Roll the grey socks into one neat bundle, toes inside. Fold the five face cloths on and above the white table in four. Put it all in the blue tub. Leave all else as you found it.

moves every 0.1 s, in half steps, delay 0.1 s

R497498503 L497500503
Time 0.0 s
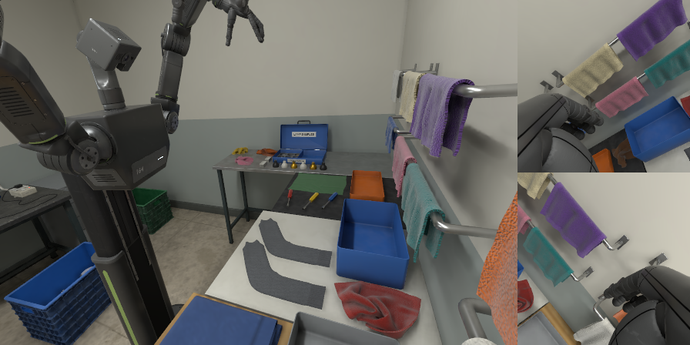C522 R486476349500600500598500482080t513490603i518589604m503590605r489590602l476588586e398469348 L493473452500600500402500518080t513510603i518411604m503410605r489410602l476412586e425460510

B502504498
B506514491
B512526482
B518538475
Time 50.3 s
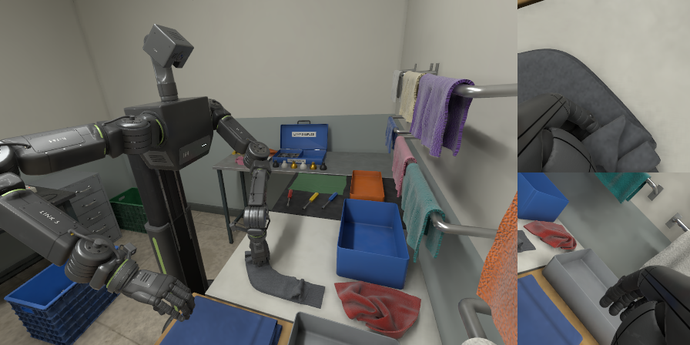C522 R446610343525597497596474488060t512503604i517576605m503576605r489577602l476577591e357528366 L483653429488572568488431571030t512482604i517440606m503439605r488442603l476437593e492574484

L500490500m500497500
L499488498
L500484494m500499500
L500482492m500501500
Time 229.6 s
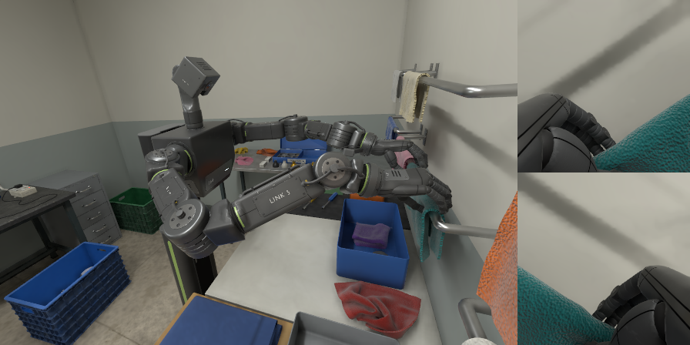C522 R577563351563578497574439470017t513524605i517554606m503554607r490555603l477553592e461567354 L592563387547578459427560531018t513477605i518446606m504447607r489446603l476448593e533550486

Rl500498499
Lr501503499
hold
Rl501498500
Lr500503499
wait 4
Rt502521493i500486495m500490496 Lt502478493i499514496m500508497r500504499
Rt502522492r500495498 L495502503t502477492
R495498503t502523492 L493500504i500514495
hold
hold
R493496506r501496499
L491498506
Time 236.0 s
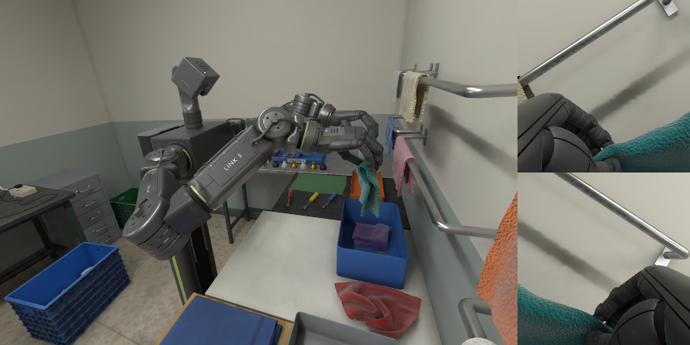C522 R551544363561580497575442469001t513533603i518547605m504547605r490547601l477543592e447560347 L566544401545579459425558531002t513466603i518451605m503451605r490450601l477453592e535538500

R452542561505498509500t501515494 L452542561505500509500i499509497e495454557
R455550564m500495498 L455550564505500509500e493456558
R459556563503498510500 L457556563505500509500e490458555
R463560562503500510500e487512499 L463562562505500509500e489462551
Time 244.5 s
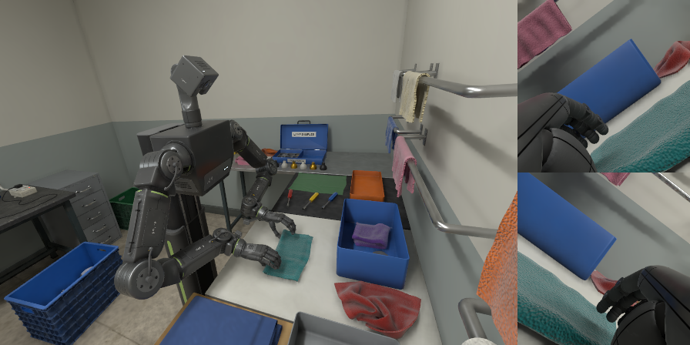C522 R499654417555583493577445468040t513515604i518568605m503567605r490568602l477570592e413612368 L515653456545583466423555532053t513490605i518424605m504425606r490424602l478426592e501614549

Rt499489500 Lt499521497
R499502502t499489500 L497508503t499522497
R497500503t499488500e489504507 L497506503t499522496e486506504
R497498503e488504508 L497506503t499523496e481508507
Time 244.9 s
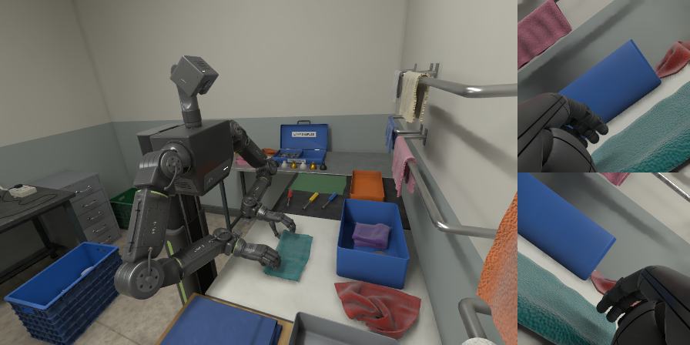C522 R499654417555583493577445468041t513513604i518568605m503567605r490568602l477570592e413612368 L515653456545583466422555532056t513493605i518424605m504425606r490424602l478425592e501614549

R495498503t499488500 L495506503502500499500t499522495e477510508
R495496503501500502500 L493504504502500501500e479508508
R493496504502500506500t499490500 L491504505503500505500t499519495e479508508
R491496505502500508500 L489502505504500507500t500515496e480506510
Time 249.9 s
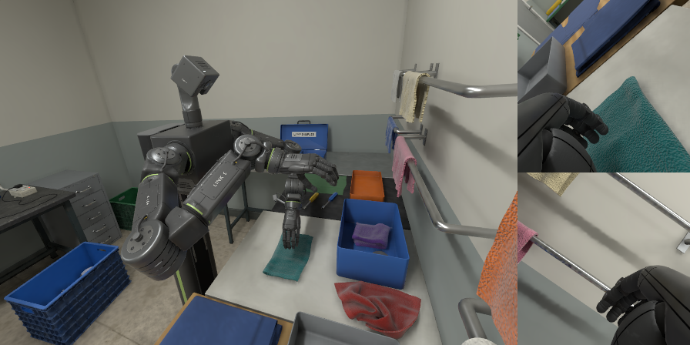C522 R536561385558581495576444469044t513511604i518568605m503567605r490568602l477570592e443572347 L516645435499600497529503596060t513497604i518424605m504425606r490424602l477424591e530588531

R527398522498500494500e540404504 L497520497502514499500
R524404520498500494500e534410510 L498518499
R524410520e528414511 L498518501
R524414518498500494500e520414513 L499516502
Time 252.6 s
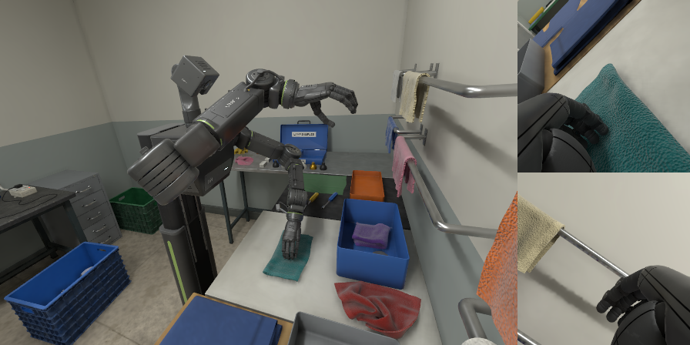C522 R547525393563578493573439470044t513511604i518568605m503567605r490568602l477570592e454535352 L516656434499600498538502593059t513497604i518425605m504425605r490425602l477425592e529592527

Lt500494500i500505500m500505500r500505500l500505500
Li500505500m500505500r500505500l500506500
Lt500495500i500505500m500505500r500505500
Lt500495500i500505500m500505500r500505500l500505500
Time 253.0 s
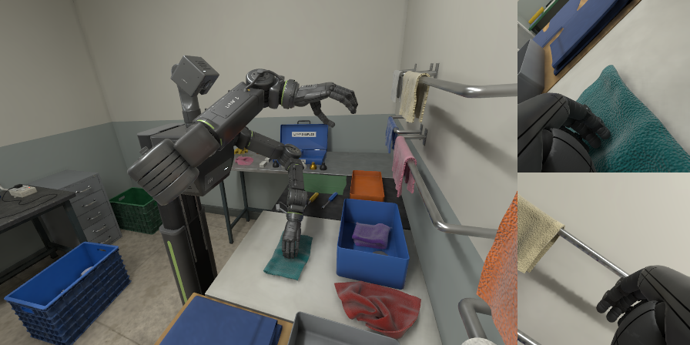C522 R547525393563578493573439470044t513511604i518568605m503567605r490568602l477570592e454535352 L515656434499600498538502593047t513492604i518431605m504431605r490432602l477433592e529592527

Lt500495500i500505500m500505500r500505500l500505500
Lt500495500i500505500m500505500r500505500l500505500
Lt500495500i500505500m500505500r500505500l500505500
Lt500495500i500505500m500505500r500505500l500505500
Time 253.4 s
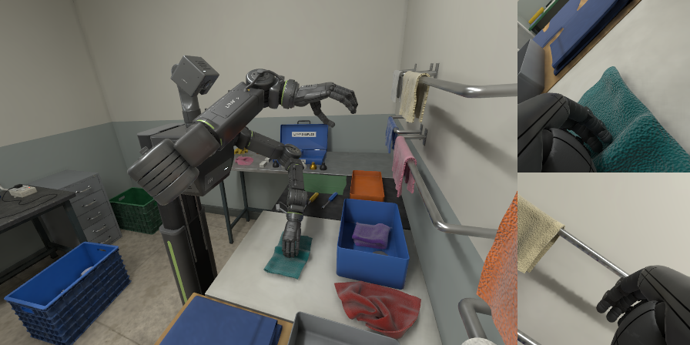C522 R547525393563578493573439470044t513511604i518568605m503567605r490568602l477570592e454535352 L515656434499600498538502593038t513487604i518437605m504437605r490438602l477439592e529592527

Li500505500m500505500r500505500l500505500
Lt500495500i500505500m500505500r500505500l500505500
Lt500495500i500505500m500505500r500505500l500505500
Lt500495500i500505500m500505500r500505500l500505500
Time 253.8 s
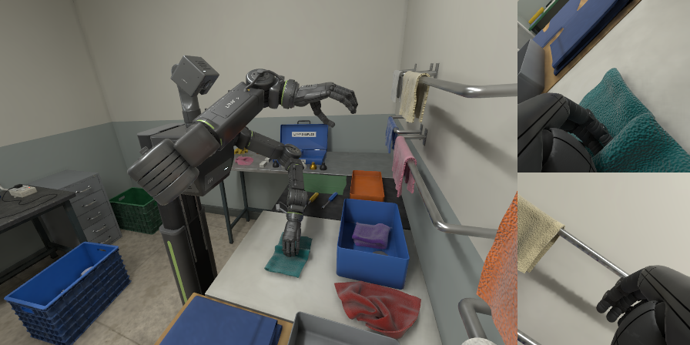C522 R547525393563578493573439470044t513511604i518568605m503567605r490568602l477570592e454535352 L515656434499600498538502593028t513484604i518442605m504443605r490444602l477445592e529592527

Lt500495500i500505500m500505500r500505500l500505500
Lt500495500i500506500m500505500r500505500l500505500
Lt500494500i500506500m500505500r500505500l500505500
Lt500494500i500506500m500505500r500505500l500505500
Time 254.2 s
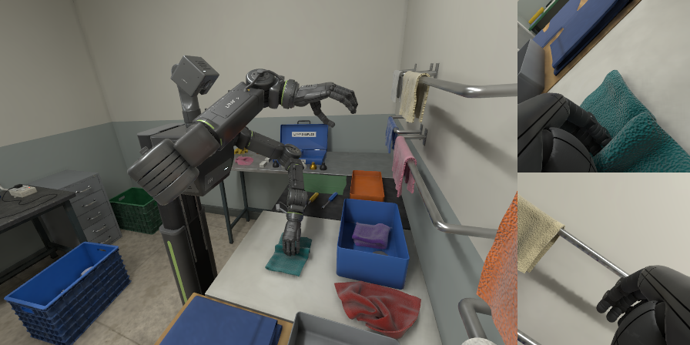C522 R547525393563578493573439470044t513511604i518568605m503567605r490568602l477570592e454535352 L515656434499600498538502593018t513479605i518448606m504448605r490450602l477451592e529592527

Lt500494500i500507500m500505500r500505500l500505500
Lt500493500i500507500m500506500r500505500l500505500
Lt500492499i500508498m500506499r500506500l500505500
Lt500496499i500509497m500506499r500506500l500503500
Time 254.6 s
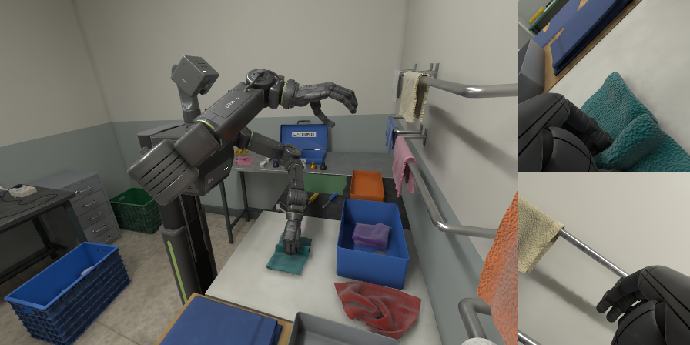C522 R547525393563578493573439470044t513511604i518568605m503567605r490568602l477570592e454535352 L515656434499600498538502593011t512477606i518453607m504453606r490455603l477457592e529592527

Li500505499m500507499r500505499
hold
Lt500489498i499505499m500501499
Lt501481496i499508497m500502498
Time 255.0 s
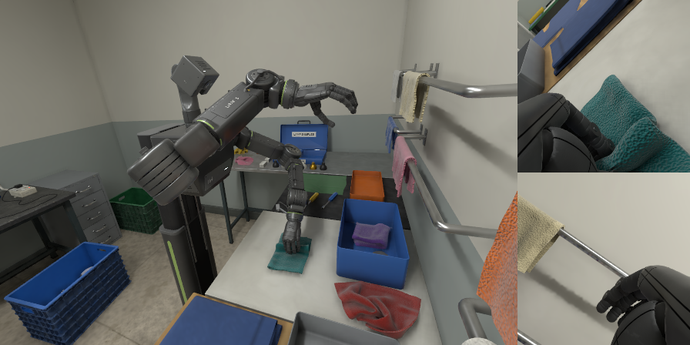C522 R547525393563578493573439470044t513511604i518568605m503567605r490568602l477570592e454535352 L515656434499600498538502593008t512479606i518458605m504458606r489460603l477460592e529592527

Lt502475493i498512495m500504497
Lt502474492
Lt502475491i497513494m500506497
Lt502475491i497513494
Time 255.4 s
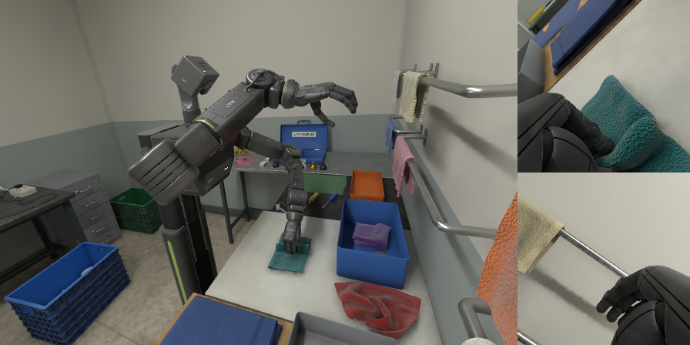C522 R547525393563578493573439470044t513511604i518568605m503567605r490568602l477570592e454535352 L516656434499600498538502593005t513476606i520458605m503457606r489460602l477460592e529592527

hold
hold
hold
Lm501507497
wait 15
L499498502
L499492502
L499482502
L499472502
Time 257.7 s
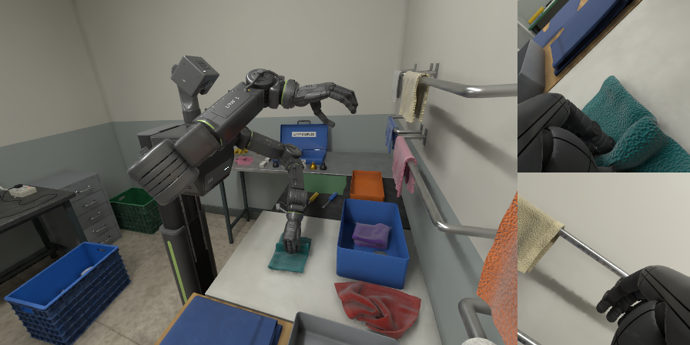C522 R547525393563578493573439470044t513511604i518568605m503567605r490568602l477570592e454535352 L516655434499600498538502593005t513475605i520458606m502457606r489460602l477460592e529592527

L499462502
L501456502
L501450502e513472503
L501448502
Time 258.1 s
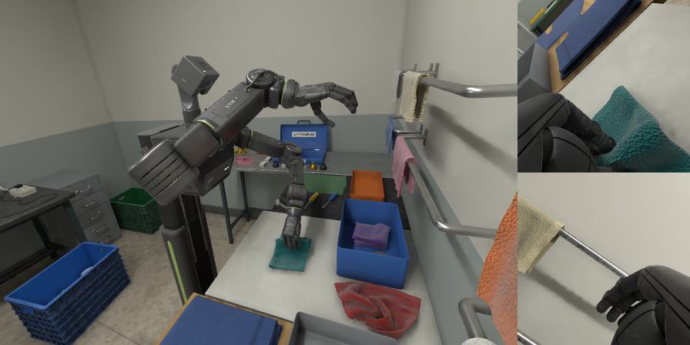C522 R547525393563578493573439470044t513511604i518568605m503567605r490568602l477570592e454535352 L516649435499600498538502593005t513475605i520458606m502457606r489461602l477460592e530590528

L501444502500498500500
L503440503500496500500
L505434505500492500500
L510430508500488500500
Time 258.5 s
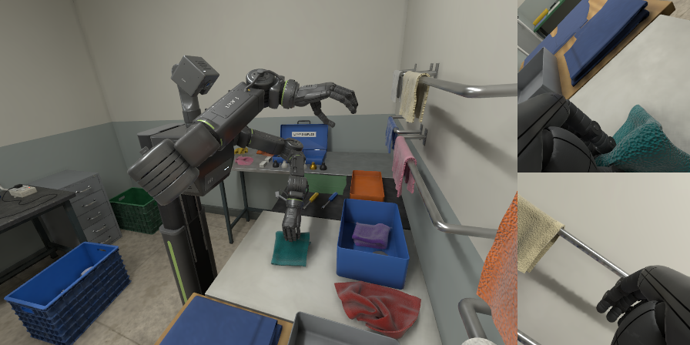C522 R547525393563578493573439470044t513511604i518568605m503567605r490568602l477570592e454535352 L516640435499600498536502593005t513475605i520458606m502457606r489461602l477460592e532585529

L515426510500486500500
L518424514500484500500
L523422515500484500500
L523422517500482500500
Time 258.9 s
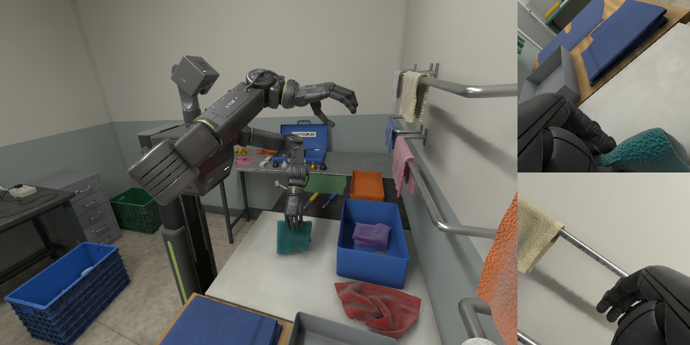C522 R547525393563578493573439470044t513511604i518568605m503567605r490568602l477570592e454535352 L519628436499600498529502596005t513475605i520458606m502457606r489461602l477460592e534580532

L526424518500478500500
L530426519500472500500
L535428522500466500500e503458526
L538428525500462500500
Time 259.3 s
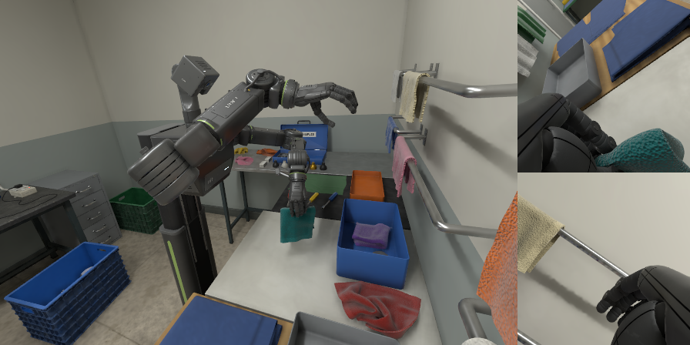C522 R547525393563578493573439470044t513511604i518568605m503567605r490568602l477570592e454535352 L524616439500600498516502599005t512475605i520458605m502457606r489461602l477460592e535574536

L543430530500460500500
L548432531500460500500
L552436532500458500500
L553444529500458500500
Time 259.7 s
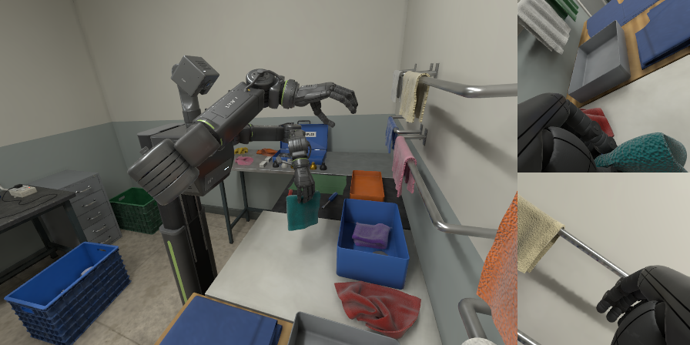C522 R547525393563578493573439470044t513511604i518568605m503567605r490568602l477570592e454535352 L531605443500600498494502600005t511475605i520458605m502457606r489461602l477460592e534568541

L555450529502456499500
L554460525504456501500
L540472518504468501500
Lt504475492
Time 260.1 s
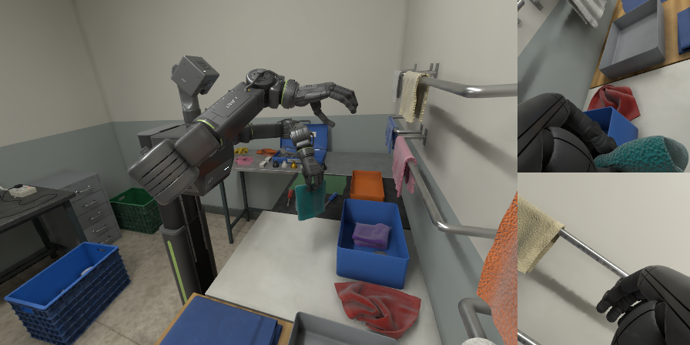C522 R547525393563578493573439470044t513511604i518568605m503567605r490568602l477570592e454535352 L540598448500600499471501596004t511475605i520459605m502457606r489461602l477460592e534563545

L507492504500492500500
hold
hold
Lm502508496
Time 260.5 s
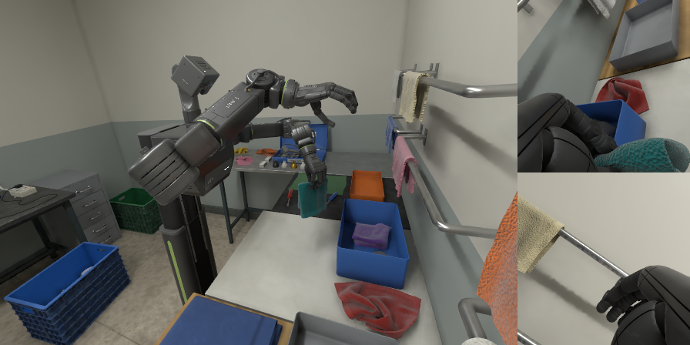C522 R547525393563578493573439470044t513511604i518568605m503567605r490568602l477570592e454535352 L542597449500600500466500594004t510475606i520458605m502457606r489460602l477460592e534562545

Lt504475491
L505496505502494499500
L525488510502480501500
L548478516504466501500
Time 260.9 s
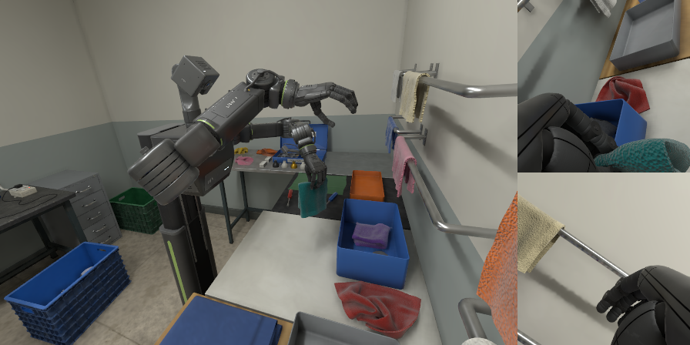C522 R547525393563578493573439470044t513511604i518568605m503567605r490568602l477570592e454535352 L543596449500600500464500593004t511475606i520458605m504456607r489460602l477460592e534562545

L563474518505456503500
L571476518507452502500e507472488
L573482516507450502500e508458485
L576488513507450504500e507450479
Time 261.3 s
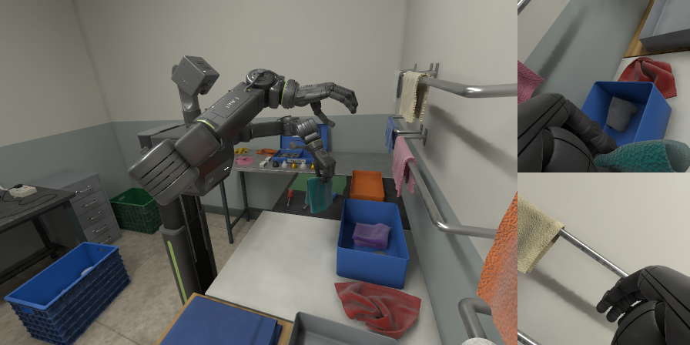C522 R547525393563578493573439470044t513511604i518568605m503567605r490568602l477570592e454535352 L553593452497600503443496582004t510474605i520459605m504456607r489460602l477460592e534560545

L581494509508450506500e511456470
L586498506508452508500e512454460
L589502501508452508500e512450451
L586504497508452508500e513454441
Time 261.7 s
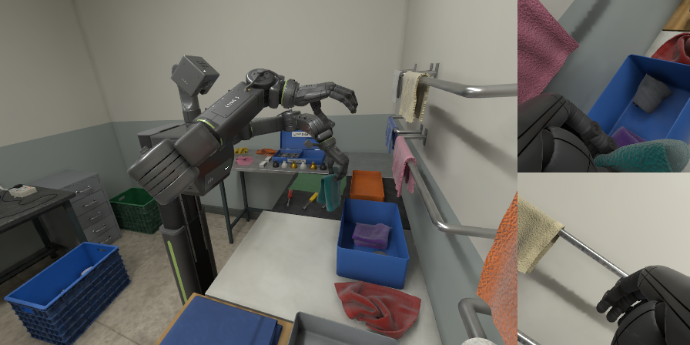C522 R547525393563578493573439470044t513511604i518568605m503567605r490568602l477570592e454535352 L566592453492600506424490564004t509474605i520459605m504456607r489460603l477460592e536552541

L577506494506456509500e511464441
L566512491506464509500e511476439
L555522489507476511500e510486437
L547530489507484511500e509500442
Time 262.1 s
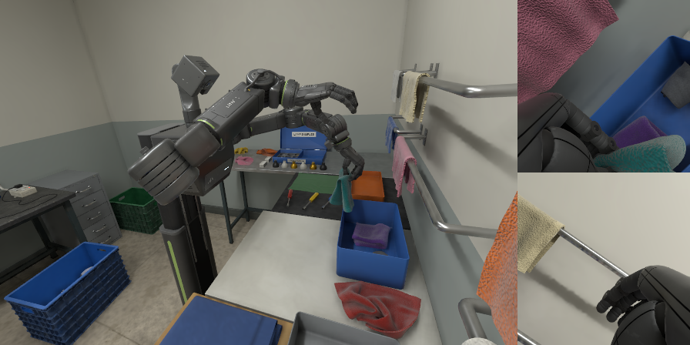C522 R547525393563578493573439470044t513511604i518568605m503567605r490568602l477570592e454535352 L578594452485599507412483544004t509474605i520459605m504456607r489460603l477460592e537546532

L539540490508490512500e509512442
L531548492506494513500
L519552495506496513500
L510552497505496511500
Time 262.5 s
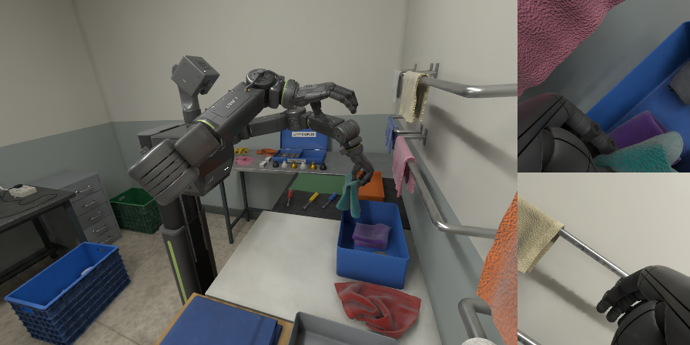C522 R547525393563578493573439470044t513511604i518568605m503567605r490568602l477570592e454535352 L585600450477597510411475538004t509474605i520459605m504456607r489460603l477460592e539547523

L502552499505498511500
L498552501505498511500
L496554501505500511500
L494556502505500511500
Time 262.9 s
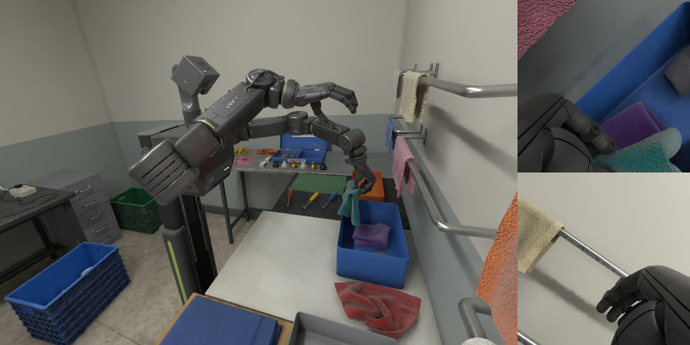C522 R547525393563578493573439470044t513511604i518568605m503567605r490568602l477570592e454535352 L585609450470595512413468536004t509475605i520460605m504456606r489460603l477460592e539551519

L493554504505500511500
L491550505505500509500
L489540505504500507500
L489530505502500506500
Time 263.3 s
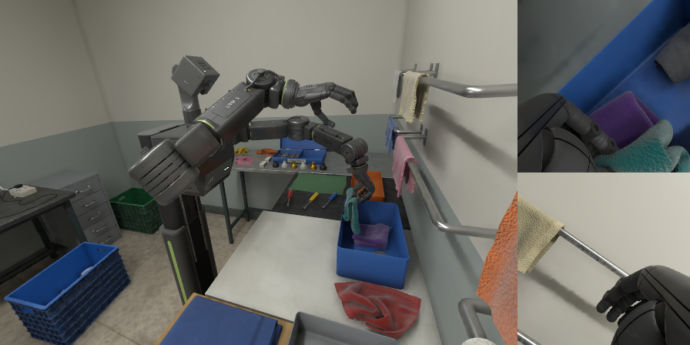C522 R547525393563578493573439470044t513511604i518568605m503567605r490568602l477570592e454535352 L584618450465592515415462535004t509475605i520460605m504456606r489460603l477460592e539556516

hold
hold
hold
hold
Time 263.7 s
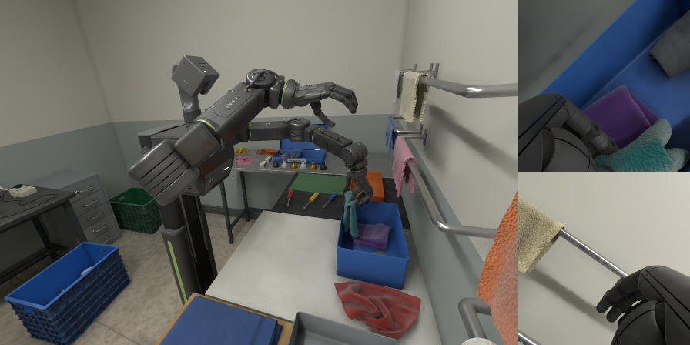C522 R547525393563578493573439470044t513511604i518568605m503567605r490568602l477570592e454535352 L583621451463592515415460535004t509475605i520460605m504456606r489460603l477460592e539558516

hold
hold
hold
hold
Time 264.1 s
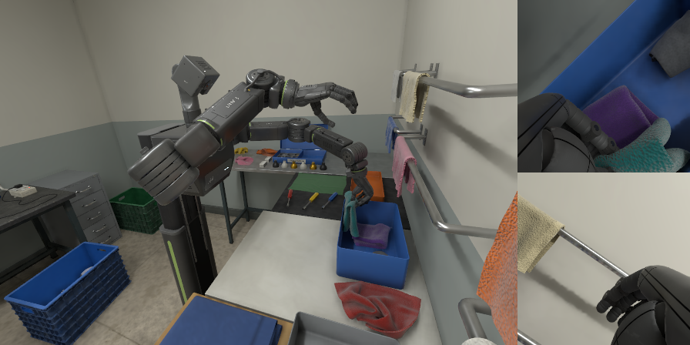C522 R547525393563578493573439470044t513511604i518568605m503567605r490568602l477570592e454535352 L583621451463592515415460535004t509475605i520460605m504456606r489460603l477460592e539558516

hold
hold
hold
hold
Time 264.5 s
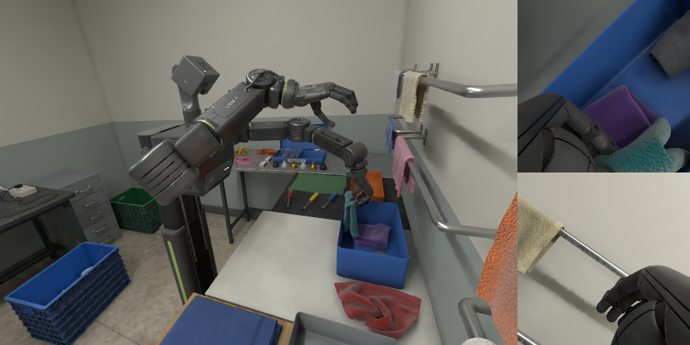C522 R547525393563578493573439470044t513511604i518568605m503567605r490568602l477570592e454535352 L583621451463592515415460535004t509475605i520460605m504456606r489460603l477460592e539558516

hold
L499504502
L500510506
L501518510e501506496
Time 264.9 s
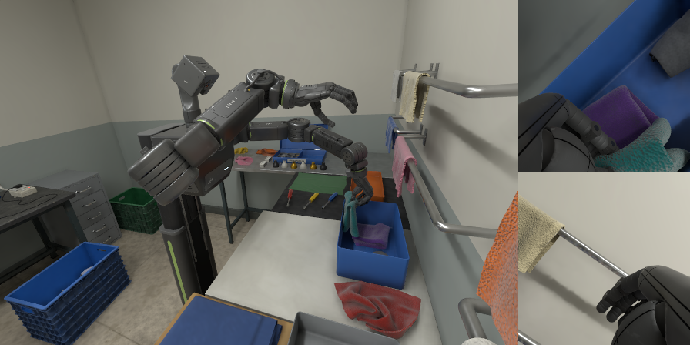C522 R547525393563578493573439470044t513511604i518568605m503567605r490568602l477570592e454535352 L584621451463592515415460535004t509475605i520460605m504456606r489460603l477460592e539558516

L501524512e501508496
L506528509
L514532505
L522526496
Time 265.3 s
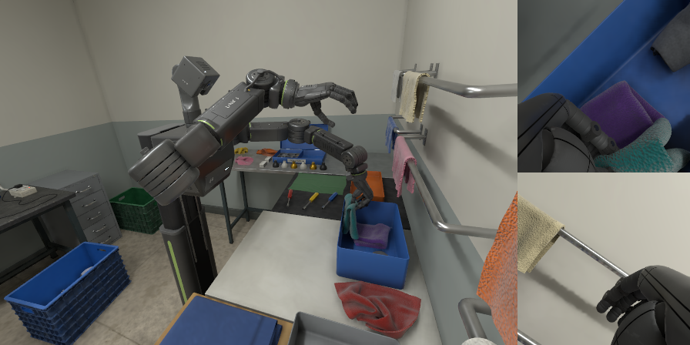C522 R547525393563578493573439470044t513511604i518568605m503567605r490568602l477570592e454535352 L585625452463592515415460535004t509475605i520460605m504456606r489460603l477460592e539559516

L529518492499500498500
L532512487499500496500
L536508486498500494500
L536508486498500492500
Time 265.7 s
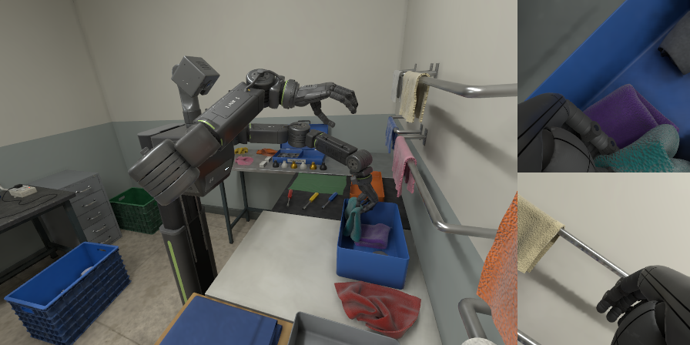C522 R547525393563578493573439470044t513511604i518568605m503567605r490568602l477570592e454535352 L589629451463592515415460535004t509475605i520460605m504456606r489460603l477460592e539562511

L536510486497500490500
L534514487497500490500
L534516487495500489500
L532518487495498489500
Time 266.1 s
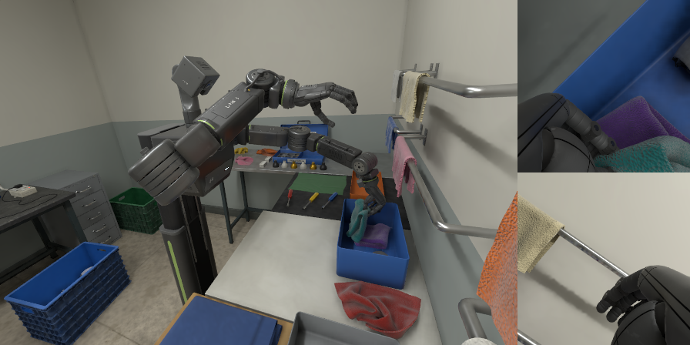C522 R547525393563578493573439470044t513511604i518568605m503567605r490568602l477570592e454535352 L596631448467594514414465536004t509475605i520460605m504456606r489460603l477460592e538565504

L530522488494498487500
L528524488494500485500
L525526491494500485500
L523528492493500483500
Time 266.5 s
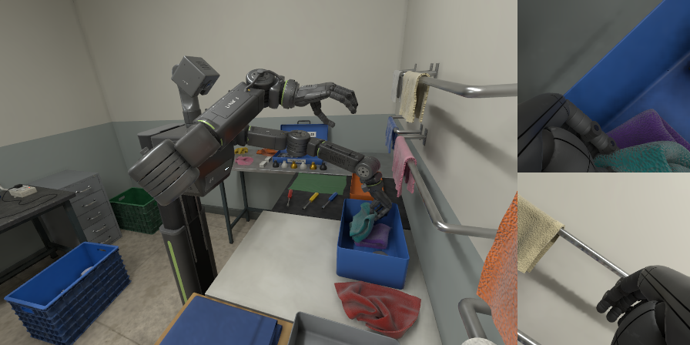C522 R547525393563578493573439470044t513511604i518568605m503567605r490568602l477570592e454535352 L601634446474596511411472537004t509474605i520459605m504456607r489460603l477460592e536568498

L519530493493500481500
L514532496492500479500
L508532498492500477500
L502526501493500481500
